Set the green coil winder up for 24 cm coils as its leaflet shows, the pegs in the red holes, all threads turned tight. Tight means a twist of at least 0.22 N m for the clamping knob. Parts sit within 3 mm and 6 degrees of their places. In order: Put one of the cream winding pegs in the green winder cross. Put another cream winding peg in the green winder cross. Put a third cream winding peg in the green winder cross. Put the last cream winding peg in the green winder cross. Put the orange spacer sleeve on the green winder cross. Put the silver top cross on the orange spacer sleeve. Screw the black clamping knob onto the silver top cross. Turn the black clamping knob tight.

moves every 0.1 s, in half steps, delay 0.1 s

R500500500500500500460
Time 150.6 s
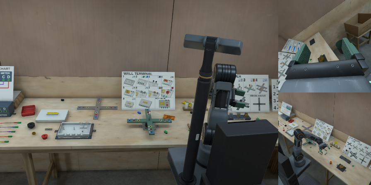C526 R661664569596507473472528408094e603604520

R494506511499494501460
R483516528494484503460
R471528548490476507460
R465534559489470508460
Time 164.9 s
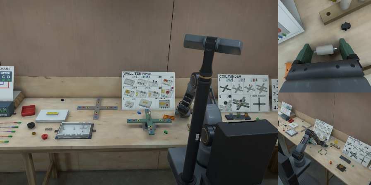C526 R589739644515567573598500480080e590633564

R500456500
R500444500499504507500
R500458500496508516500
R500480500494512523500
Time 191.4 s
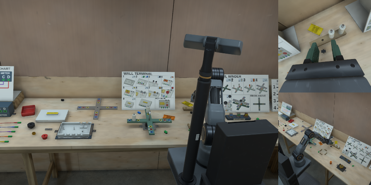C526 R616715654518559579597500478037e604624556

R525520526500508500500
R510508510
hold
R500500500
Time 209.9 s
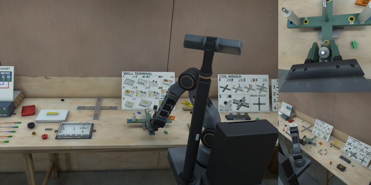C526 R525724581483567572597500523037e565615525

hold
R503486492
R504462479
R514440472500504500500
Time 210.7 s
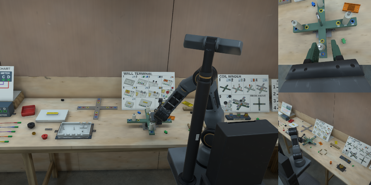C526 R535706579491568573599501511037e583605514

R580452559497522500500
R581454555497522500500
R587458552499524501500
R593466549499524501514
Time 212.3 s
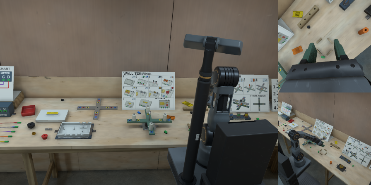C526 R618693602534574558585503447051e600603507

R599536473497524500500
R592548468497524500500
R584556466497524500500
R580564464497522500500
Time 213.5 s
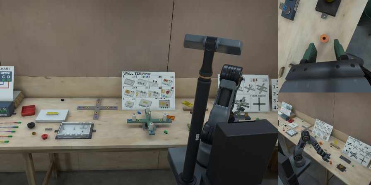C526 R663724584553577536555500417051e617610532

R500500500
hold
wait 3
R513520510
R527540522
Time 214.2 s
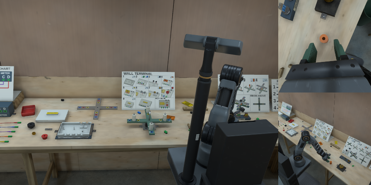C526 R663724584553577535555500417051e617610532

R529546524
R524538519
R522532514
R520526514
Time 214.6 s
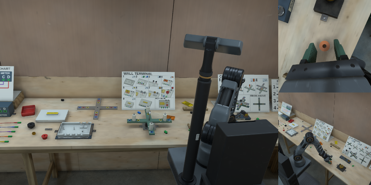C526 R669734589553577535555500417051e626618542

R510516507
hold
hold
R501498501500500500466
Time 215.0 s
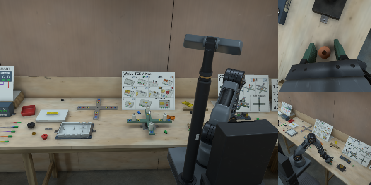C526 R671736590553577535555500417051e627620544

hold
R500500500
hold
hold
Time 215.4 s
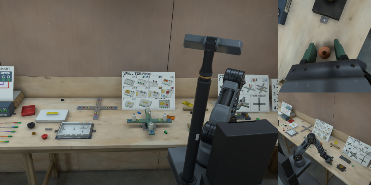C526 R671736590553577535555500417044e627620544

hold
hold
hold
hold
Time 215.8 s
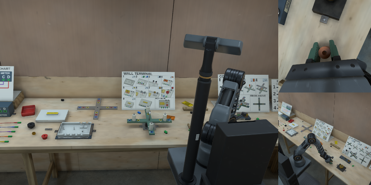C526 R671736590553577535555500417028e627620544

hold
R500478500
R500456500
R496438499500504500500
R490430501500506500500
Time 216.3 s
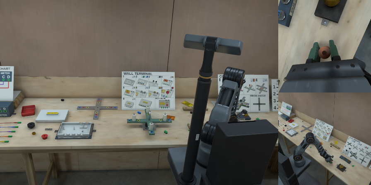C526 R671728590554577535554500416028e623615538

R477432505500506500500
R466442508500506500500
R457446511500508500500
R453446509500508500500
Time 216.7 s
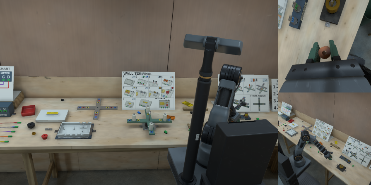C526 R664714592556577532550500413028e614608529

R446440511500508500500
R442434512499508501500
R440434513499508501500
R445438512500508500500
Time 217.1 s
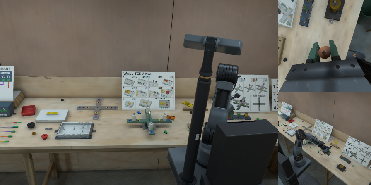C526 R654702594557577529545500411028e607605522

R457452511500508500500
R472466508
R487482504
hold
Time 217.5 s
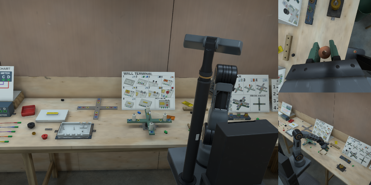C526 R645693595558577527542500409028e603604515

hold
hold
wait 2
B499500504
B498500511
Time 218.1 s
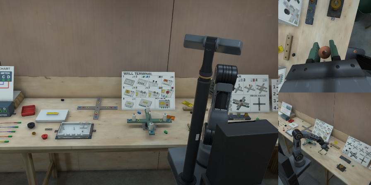C526 R645693595558577527542500409028e603604515

B497500519
B497500527
R499500501 B496500534
B494500540
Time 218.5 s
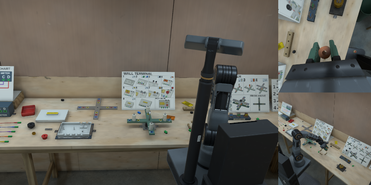C526 R640693596557577530546500411028e602604514

B493500547
B492500553
R499500501 B491500559
B490499563
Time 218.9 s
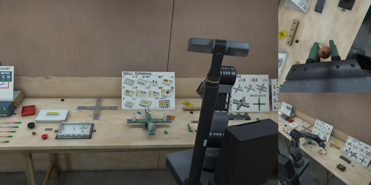C526 R625693598552577537558500419028e599604511

R499500499 B490499569
B489499573
B488499577
B488499580
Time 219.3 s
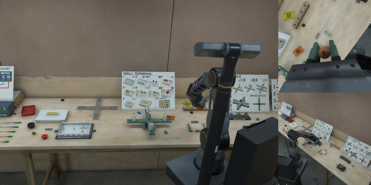C526 R600693595542577548575500434028e595604504

B488499582
R499500501 B488499583
B487499585
B487499585
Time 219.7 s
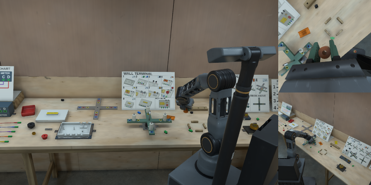C526 R575693586529577557589500455028e593604496

B488499583
B488499583
B488499579
B488499577
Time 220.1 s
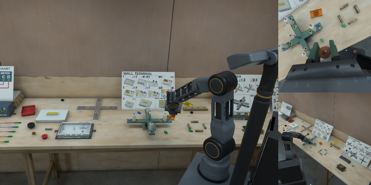C526 R553693571514577563598500478028e592604488

B489499574
B490499571
B490499565
R501500501 B491499560
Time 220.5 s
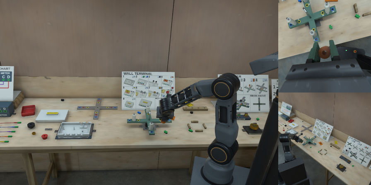C526 R538693553500577564600500500028e594604481

B492499554
B493499548
B493499542
B495499535
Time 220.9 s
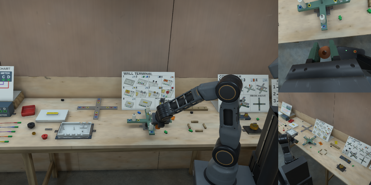C526 R529693539490577563599500516028e596604477

B496499527
R499500501 B497499520
B498500513
R501500501 B500500506
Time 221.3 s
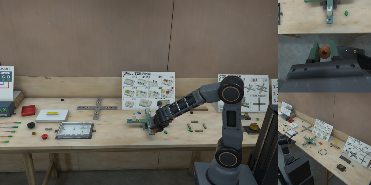C526 R526693532485577563597500523028e597604475

B505500503
B513500507
B523500514
B534500521
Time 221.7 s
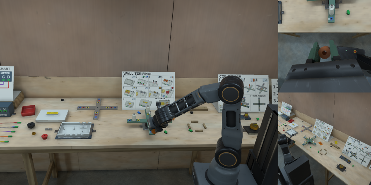C526 R522693530484577562597500525028e592604475

B543501526
B550501531
R499500499 B556502533
B562502535
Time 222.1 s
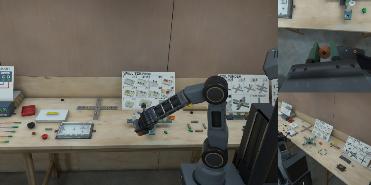C526 R502693524480577561595500531028e576604473

B566502537
B568503537
B567503538
B566503536
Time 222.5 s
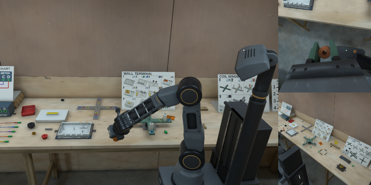C526 R464693507473577558590500543028e541604465

B563502533
B558502530
B551502527
B544502524
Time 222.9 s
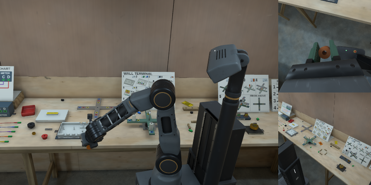C526 R434693490467577555586500551028e517604457

B536501518
B527501512
R503498503 B517501507
hold
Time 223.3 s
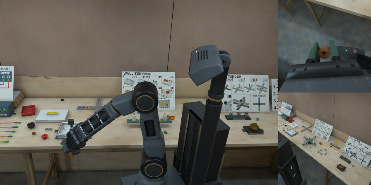C526 R420693481464577553583500556028e506604452

B502501496
B502501491
B504501484
B507500478
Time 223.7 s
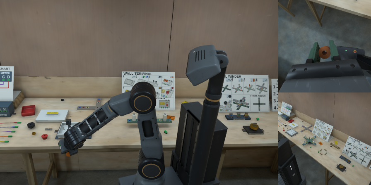C526 R418693482465577554584500555028e504604452

B509500472
B511500467
R499500501500502500500 B513500462
B515500456
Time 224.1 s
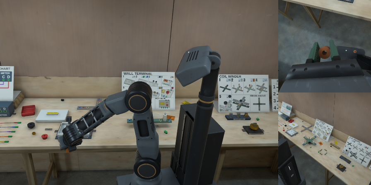C526 R417693490470577557588500547028e499604453

B516500450
R503500500 B518500444
B520499439
B522499435
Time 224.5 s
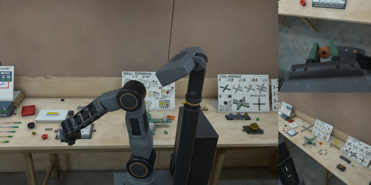C526 R416693505479577561594500533028e491604456

B523499431
R499500501 B524499428
B525498423
B526498419
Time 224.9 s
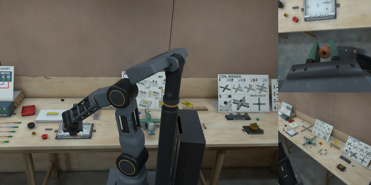C526 R418693524491577564599500514028e482604462

R501500501 B527498416
B528498416
B529497413
B529497412
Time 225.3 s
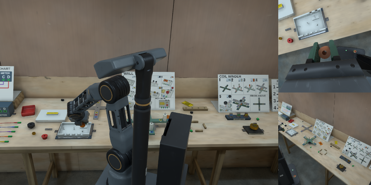C526 R427693547507577564599500489028e473604472

B530497412
B530497413
B530497412
B530497413
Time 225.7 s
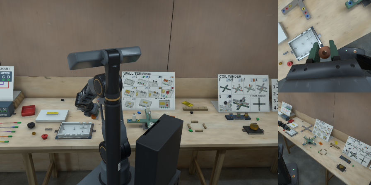C526 R441693569523577560593500464028e467604484

B529497415
B529497417
B529497418
B528497421
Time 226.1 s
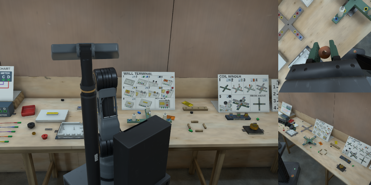C526 R459693584536577553583500443028e464604493

B527497423
B526497426
B525498430
B523498435
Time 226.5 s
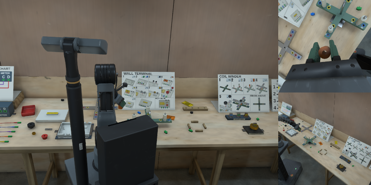C526 R482693596549577541564500424028e464604509

B522498437
B521498439
R499500501 B519498445
B518498450
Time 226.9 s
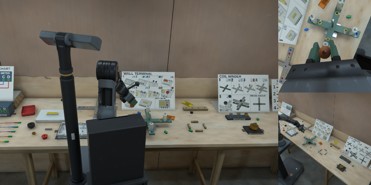C526 R498693601555577533551500414028e465604516

B516498453
B514498459
B512498464
B510499470
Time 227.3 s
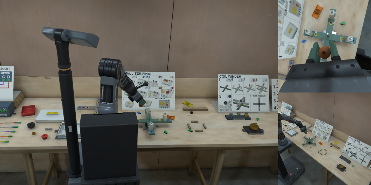C526 R513693602560577524538500407028e467604524

B509499475
B507499479
R499500501 B504499485
B502499492
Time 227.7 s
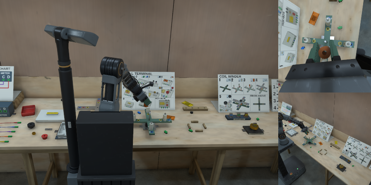C526 R521693602561577519530500405028e469604528

hold
hold
hold
R497518500500498500500 B500500500
